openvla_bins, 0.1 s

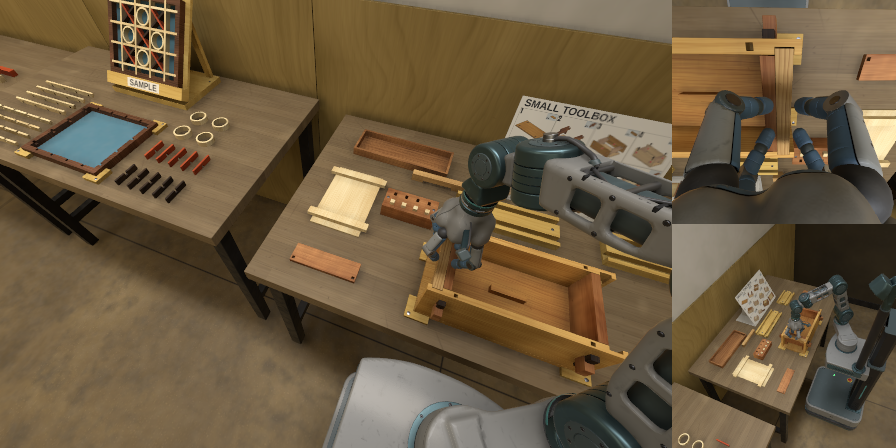R 250 58 666, -1 58 81, -40 -75 53, 45, tips 0 -32 157, 32 0 157, 0 32 157, -32 0 157. Base. Head 22 54. Camera 1543, 0 -59 -81

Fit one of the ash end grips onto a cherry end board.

130 116 121 129 132 133 79 128 128 128 128 128 128 128 129 128 127 128 128 128 128 128 128 128
